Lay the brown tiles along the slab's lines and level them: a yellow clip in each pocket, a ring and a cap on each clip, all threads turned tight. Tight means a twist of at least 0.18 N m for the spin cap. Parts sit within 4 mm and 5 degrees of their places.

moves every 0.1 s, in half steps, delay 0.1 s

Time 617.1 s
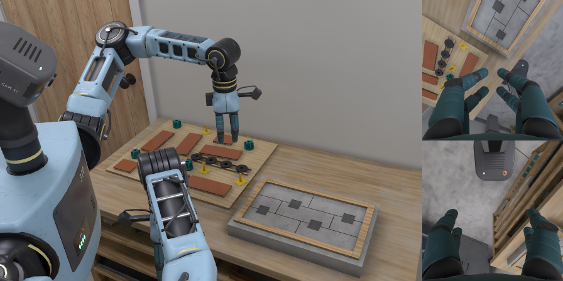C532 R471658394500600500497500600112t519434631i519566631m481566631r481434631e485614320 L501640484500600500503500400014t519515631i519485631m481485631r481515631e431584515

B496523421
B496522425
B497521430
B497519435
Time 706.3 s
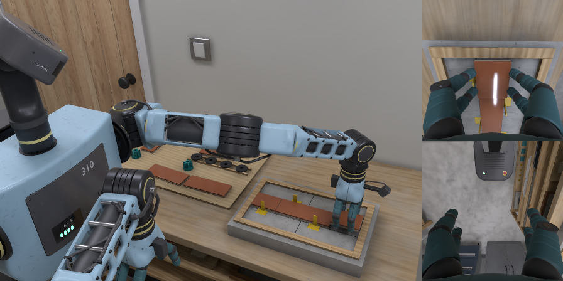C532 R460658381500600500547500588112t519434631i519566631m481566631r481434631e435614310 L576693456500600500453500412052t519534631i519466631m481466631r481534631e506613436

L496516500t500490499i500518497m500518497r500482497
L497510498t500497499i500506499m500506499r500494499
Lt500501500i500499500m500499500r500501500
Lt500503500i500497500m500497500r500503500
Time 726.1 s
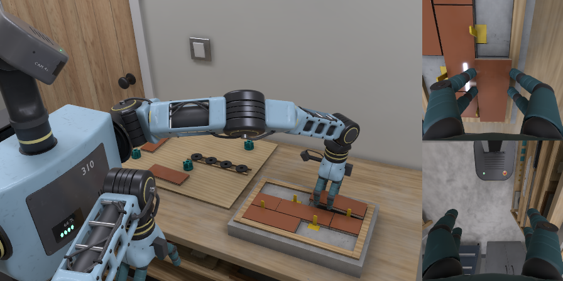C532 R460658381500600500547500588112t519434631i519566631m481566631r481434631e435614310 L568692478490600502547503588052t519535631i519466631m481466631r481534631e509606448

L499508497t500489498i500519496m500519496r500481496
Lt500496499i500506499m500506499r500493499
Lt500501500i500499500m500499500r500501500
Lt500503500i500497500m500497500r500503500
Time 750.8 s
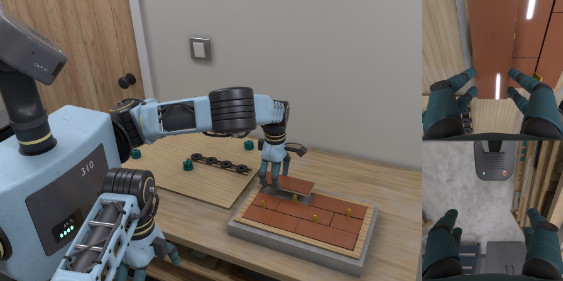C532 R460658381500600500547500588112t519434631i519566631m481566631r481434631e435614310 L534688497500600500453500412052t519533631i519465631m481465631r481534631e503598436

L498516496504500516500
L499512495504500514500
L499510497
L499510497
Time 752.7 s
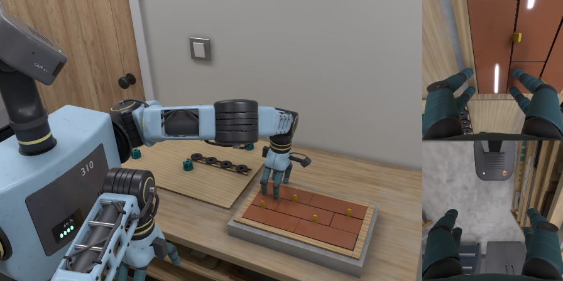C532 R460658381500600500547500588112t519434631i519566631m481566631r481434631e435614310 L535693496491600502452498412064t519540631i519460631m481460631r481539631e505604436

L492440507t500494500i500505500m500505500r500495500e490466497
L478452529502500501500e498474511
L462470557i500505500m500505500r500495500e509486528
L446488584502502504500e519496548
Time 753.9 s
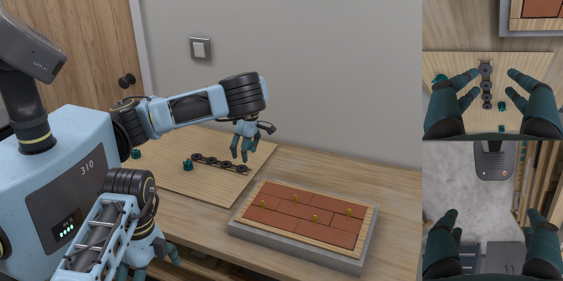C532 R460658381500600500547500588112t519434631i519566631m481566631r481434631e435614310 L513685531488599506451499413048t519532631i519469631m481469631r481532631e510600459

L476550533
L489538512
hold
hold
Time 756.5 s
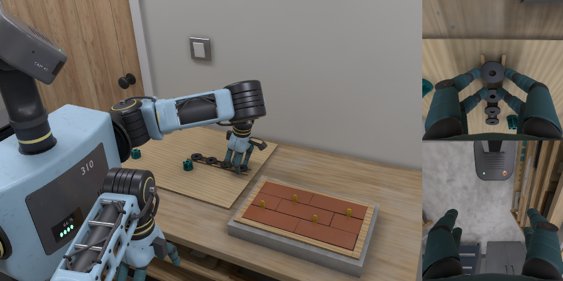C532 R460658381500600500547500588112t519434631i519566631m481566631r481434631e435614310 L508703539486599508451500413037t519526631i519473631m481487628r481514628e511609469

hold
Lt500493499i500512498m500496502r500504502
L498486499t500495499i500508498m500493502r500507502
L498462499
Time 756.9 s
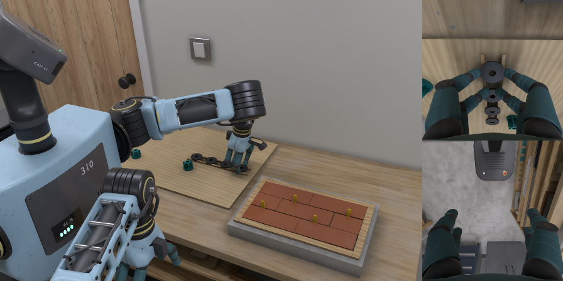C532 R460658381500600500547500588112t519434631i519566631m481566631r481434631e435614310 L508703539486599508451500413037t519526631i519473631m481487628r481513628e511609469

L500432496t500495499i500509498
L504406489
L516404468500506500500t500494499i500511498m500501500r500499500
L537424440500516500500t500493499i500512498r500498500e488456428
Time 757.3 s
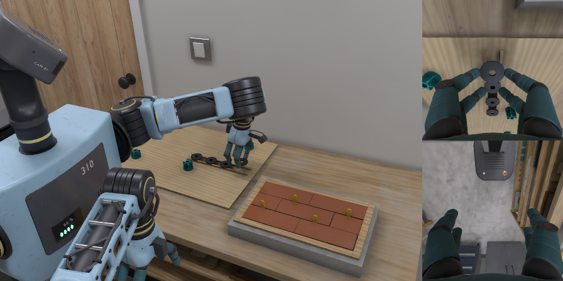C532 R460658381500600500547500588112t519434631i519566631m481566631r481434631e435614310 L508694538487599508451500413038t519526631i519472631m481481630r481519629e511605466

L554454416500524500500i500513497m500504499r500497499
L564478398500530500500t500491498i500514497m500504499r500496499
L567490393500532500500t500490498i500516496m500505499r500495499
L568496391501532498500m500503499
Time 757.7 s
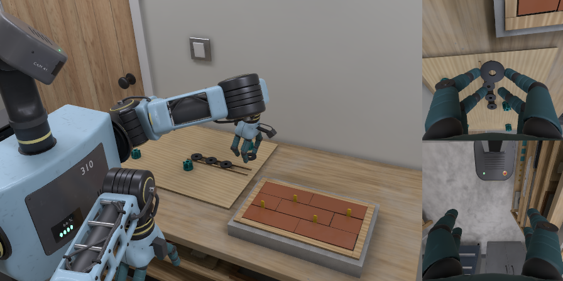C532 R460658381500600500547500588112t519434631i519566631m481566631r481434631e435614310 L516684527488599510441501419037t519526631i519473631m481484629r481516629e509599453

L569498392501532498500m500503499r500497499e473494419
L569500392499532497500
L568498394498534499500
L568498394498534499500
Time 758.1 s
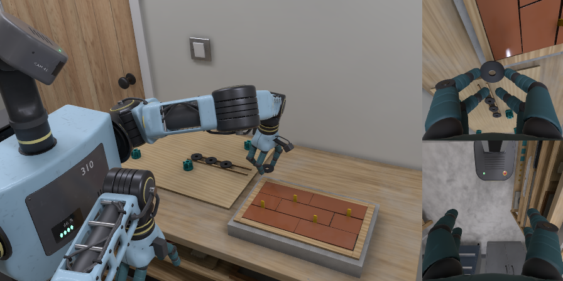C532 R460658381500600500547500588112t519434631i519566631m481566631r481434631e435614310 L528684509490599513427502432036t519526631i519473631m481487628r481513628e504598438

L559504407498528499500
L545512427498520499500
L526516455498512499500
L511512477
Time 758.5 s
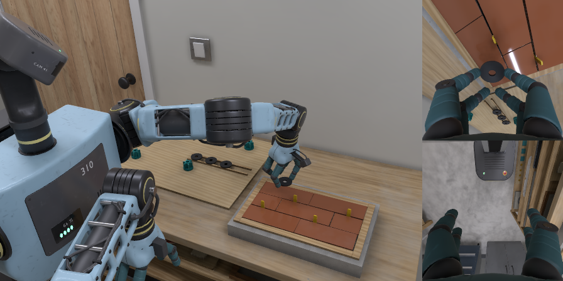C532 R460658381500600500547500588112t519434631i519566631m481566631r481434631e435614310 L539685493493599514416501445036t519526631i519473631m481488628r481512628e501600429

hold
hold
hold
L507500483
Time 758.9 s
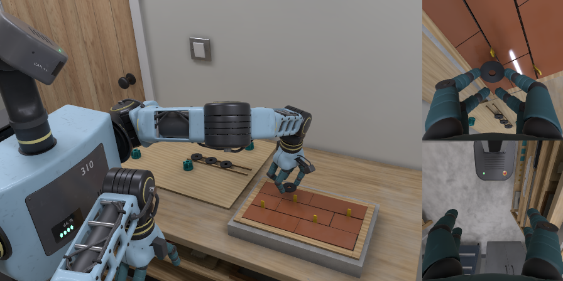C532 R460658381500600500547500588112t519434631i519566631m481566631r481434631e435614310 L541687490493599513415501447036t519526631i519473631m481488628r481512628e500601428

L518502469e494504490
L521506464e494504490
L513510473
L505514487
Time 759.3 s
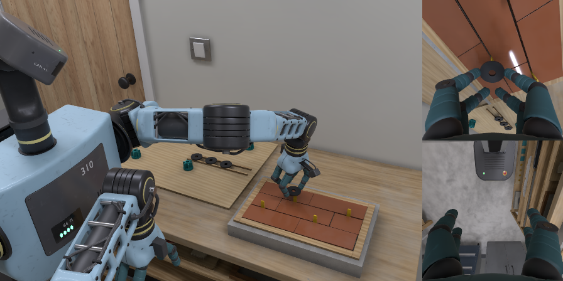C532 R460658381500600500547500588112t519434631i519566631m481566631r481434631e435614310 L544687485493599513415501447036t519526631i519473631m481488628r481512628e500602427

L500518496
L498524499
L498528499t500493498i500513497
L498522499t500498499i500504499
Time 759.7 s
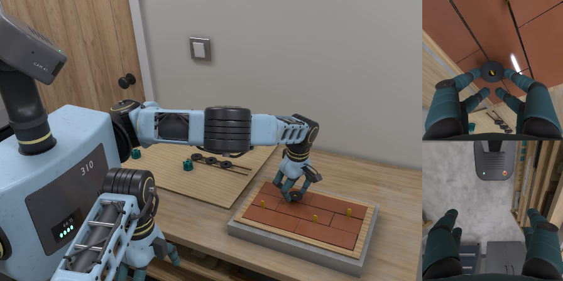C532 R460658381500600500547500588112t519434631i519566631m481566631r481434631e435614310 L544690484493599513415501447036t519526631i519473631m481488628r481512628e500603427

Lt500501500i500499500m500499500r500501500
Lt500503500i500497500m500497500r500503500
L496498500t500505500i500495500m500494500r500506500
Lt500507500i500493500m500486502r500514502
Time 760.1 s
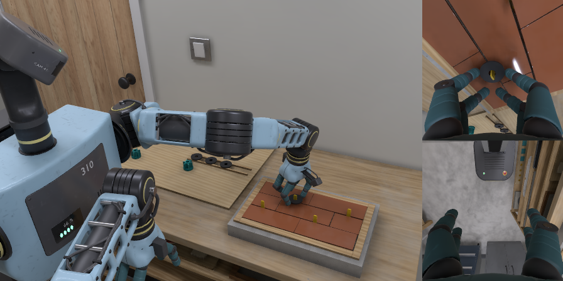C532 R460658381500600500547500588112t519434631i519566631m481566631r481434631e435614310 L545693484493599513415501447040t519527631i519471631m481487628r481513628e501605427

Lt500504500i500496500m500485503r500514503
Lt500501500i500501500r500512503
Lt500498500i500502500m500492502r500508502
hold
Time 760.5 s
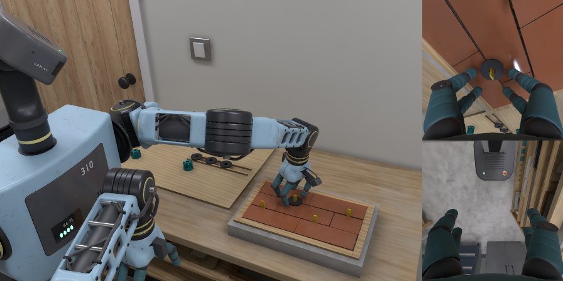C532 R460658381500600500547500588112t519434631i519566631m481566631r481434631e435614310 L544693484493599513415501447049t519533631i519467631m481472631r481527631e500605427

hold
L497478501t500502500i500499500m500497500r500503500
L497458501t500502500r500503500
L496440502
L490438510
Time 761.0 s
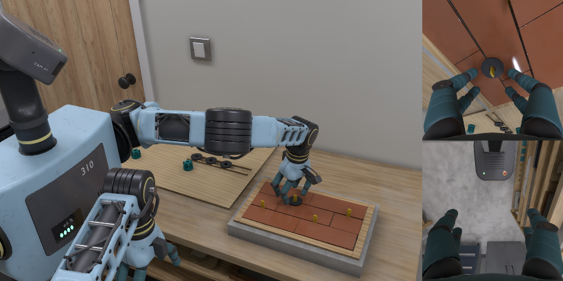C532 R460658381500600500547500588112t519434631i519566631m481566631r481434631e435614310 L544691485493599513415501447049t519532631i519468631m481468631r481532631e500604427

L471452534500494500500m500499500e496470507
L449472560500486500500e506474522
L428490588500478500500e516478537
L417500602499476502500
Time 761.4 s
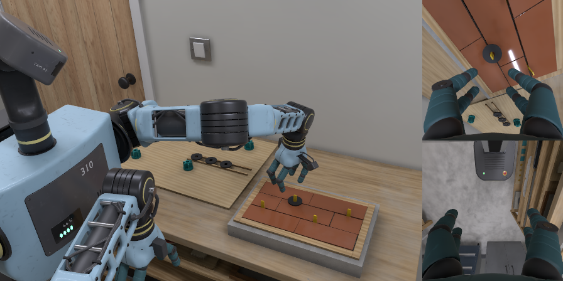C532 R460658381500600500547500588112t519434631i519566631m481566631r481434631e435614310 L541682489493599513417502445049t519533631i519467631m481467631r481533631e499598427

L412504608501474503500
L411504610501474503500
L411502610502474501500e530496573
L411502610502474501500e527496581
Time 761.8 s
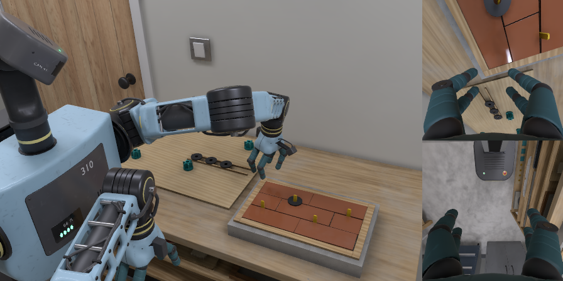C532 R460658381500600500547500588112t519434631i519566631m481566631r481434631e435614310 L527683506491599511426501433050t519533631i519467631m481467631r481533631e503597436

L411502610502474501500
L409504609502474501500
L409502609502474501500
L412504608502474501500
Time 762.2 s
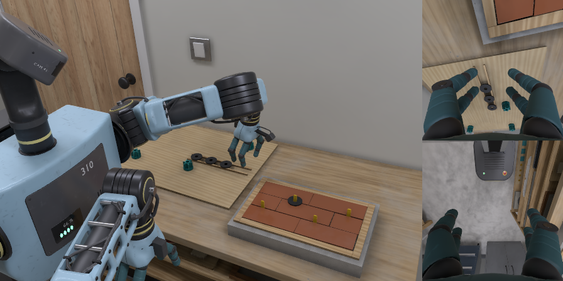C532 R460658381500600500547500588112t519434631i519566631m481566631r481434631e435614310 L512683525489599510436500423050t519533631i519467631m481467631r481533631e508596451

L419516599500476500500e509518600
L429530586500480500500e504522597
L449544560e501524574
L468550535502494501500e501526547
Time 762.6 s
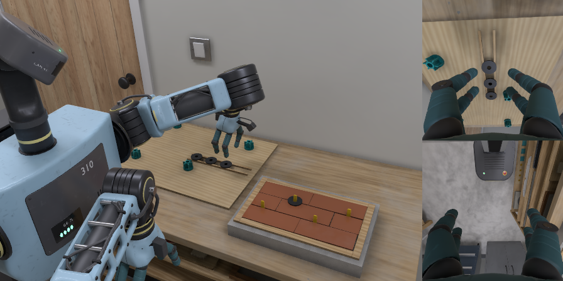C532 R460658381500600500547500588112t519434631i519566631m481566631r481434631e435614310 L499686542487599508448500415050t519533631i519467631m481467631r481533631e509599469

L486538513e500518523
L495520501
hold
hold
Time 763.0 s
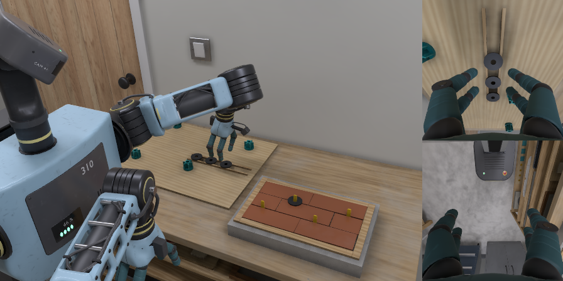C532 R460658381500600500547500588112t519434631i519566631m481566631r481434631e435614310 L495693546486599508450500413050t519533631i519467631m481467631r481533631e509602475

hold
L497508501503500506500
L498518499507500511500
L498530499508500514500
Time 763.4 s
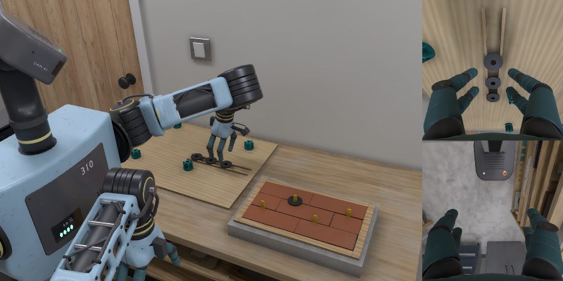C532 R460658381500600500547500588112t519434631i519566631m481566631r481434631e435614310 L495693546486599508450500413050t519533631i519467631m481467631r481533631e509603475

L498536496
L497540498504500505500
L497538498
L497528501
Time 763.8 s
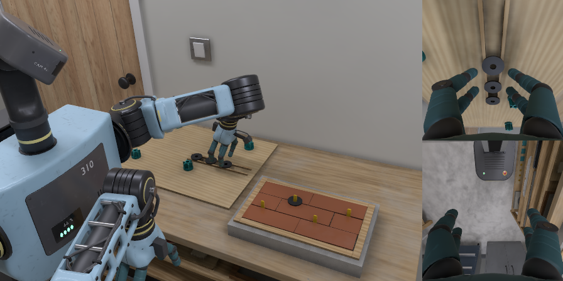C532 R460658381500600500547500588112t519434631i519566631m481566631r481434631e435614310 L495699546480597512450500413050t519533631i519467631m481467631r481533631e511608473

L498514499500500500500
hold
Lt500494500i500506500m500506500r500494500
Lt500488500i500512500m500512500r500488500
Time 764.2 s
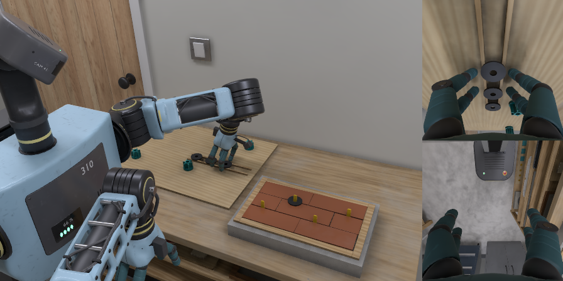C532 R460658381500600500547500588112t519434631i519566631m481566631r481434631e435614310 L495703546479597512450500413050t519533631i519467631m481467631r481533631e511610474

Lt500488500i500512500m500512500r500488500
Lt500497499i500505499m500505499r500495499
Lt500496498i500510497m500506498r500494498
Lt500493497i500515495m500509496r500492496
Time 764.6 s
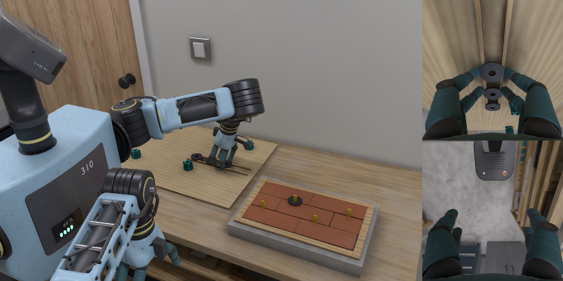C532 R460658381500600500547500588112t519434631i519566631m481566631r481434631e435614310 L495703546479597512450500413038t519526632i519472632m481478631r481522631e511610474

Lm500508497r500492497
Lt500489498i500515496m500508498r500492498
Lt500491499i500513497m500502500r500497500
Lt500494499i500508498m500497501r500503501
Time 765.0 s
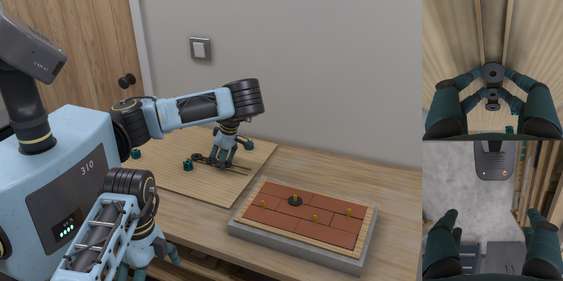C532 R460658381500600500547500588112t519434631i519566631m481566631r481434631e435614310 L495703546479597512450500413037t519527631i519474631m481485628r481516628e511610474

Lt500495499i500507499m500494502r500506502
hold
hold
L496472500i500509498
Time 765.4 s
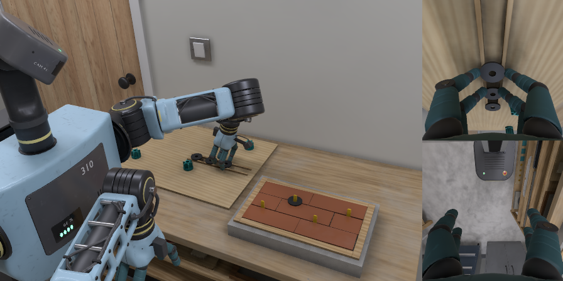C532 R460658381500600500547500588112t519434631i519566631m481566631r481434631e435614310 L495703546479597512450500413038t519526631i519473631m481482629r481518629e511610474

L497442498
L502408485
L508396466500502500500i500510498e496448442
L518414429500504500500t500494499i500511497m500502499r500498499e493448417
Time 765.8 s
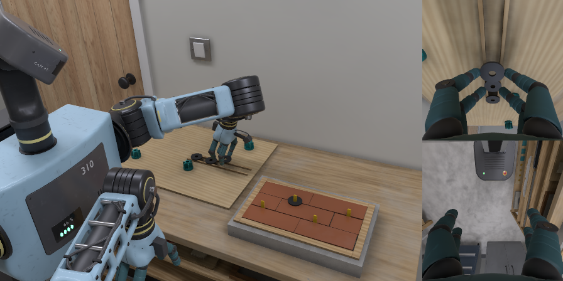C532 R460658382500600500547500588112t519434631i519566631m481566631r481434631e435614310 L495695546479597512450500413038t519526631i519473631m481481630r481519630e511607471

L528446400500508500500t500493499i500513497m500503499r500497499
L535476377498508499500i500514497m500505499r500496499
L538492367498510499500t500491498i500515497m500505499r500495499
L537498364498508499500t500490498i500516496m500505499r500495499
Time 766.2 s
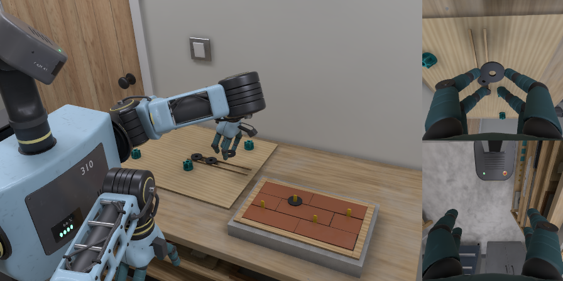C532 R460658381500600500547500588112t519434631i519566631m481566631r481434631e435614310 L499684532480597513447501415037t519526631i519473631m481483629r481517629e509599455

L537500364497510501500m500503499
L537500364497510501500e448490387
L537500364498510499500
L537500364498508499500
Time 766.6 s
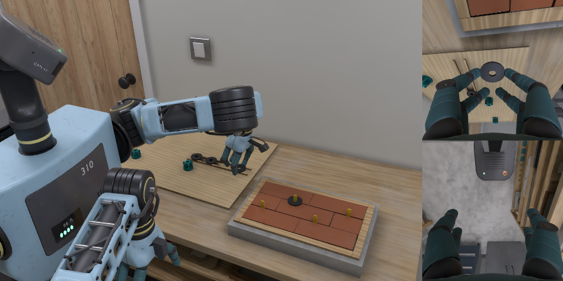C532 R460658381500600500547500588112t519434631i519566631m481566631r481434631e435614310 L506684510481597514443501418036t519526631i519474631m481487628r481513628e503597435

L536500371498508499500e435490416
L528508392e449482448
L521514420497506501500e467476474
L511514453e485482494
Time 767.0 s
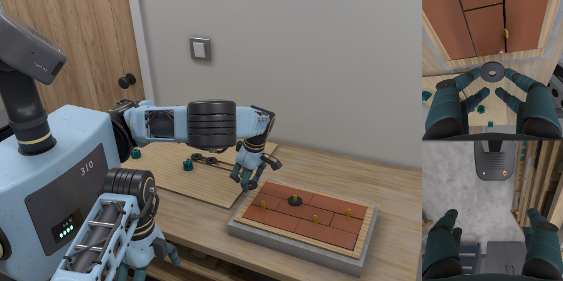C532 R460658381500600500547500588112t519434631i519566631m481566631r481434631e435614310 L513684489483597515439501421036t519526631i519474631m481488628r481512628e492596420

Le494490499
L501502494498500499500t500493498i500511497m500496501r500504501
L498500499t500495499i500508498m500493502r500507502
hold
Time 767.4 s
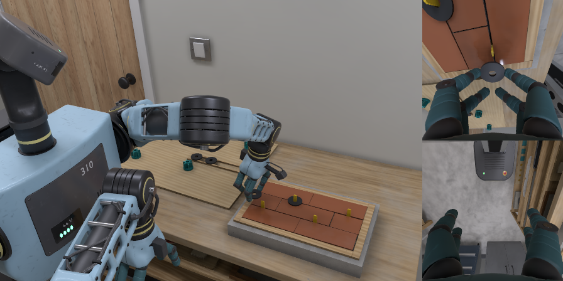C532 R460658381500600500547500588112t519434631i519566631m481566631r481434631e435614310 L514686483482597515438500422036t519526631i519474631m481488628r481512628e490593419

hold
L514502487
L528504475
L532508472
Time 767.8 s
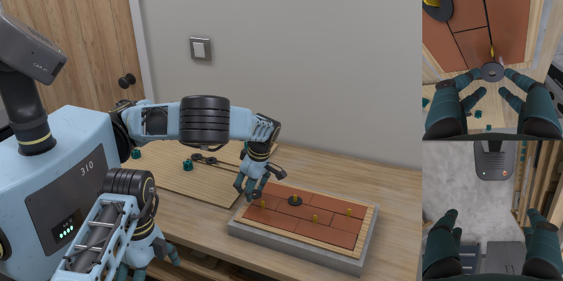C532 R460658381500600500547500588112t519434631i519566631m481566631r481434631e435614310 L515686483483597514438501422037t519526631i519473631m481481630r481519630e490593419

L522512478
L510516490
L502518497
L500524500
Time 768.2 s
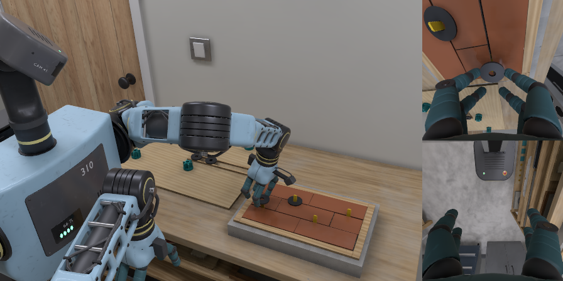C532 R460658381500600500547500588112t519434631i519566631m481566631r481434631e435614310 L520688479482597515438500422037t519526631i519473631m481481630r481519630e490596417

L498528499t500497499i500506499
L498522499t500499500i500502500
Lt500501500i500499500m500499500r500501500
L497502501t500503500i500497500m500496500r500504500
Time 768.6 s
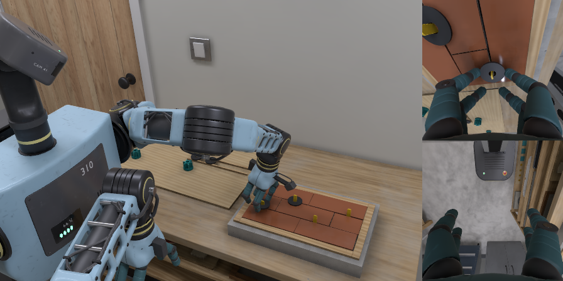C532 R460658381500600500547500588112t519434631i519566631m481566631r481434631e435614310 L520693479482597514438500422038t519527631i519473632m481481630r481519630e491598418

Lt500505500i500495500m500494500r500506500
Lt500506500i500494500m500490501r500510501
Lt500505500
Lt500504500i500496499m500494501r500506501
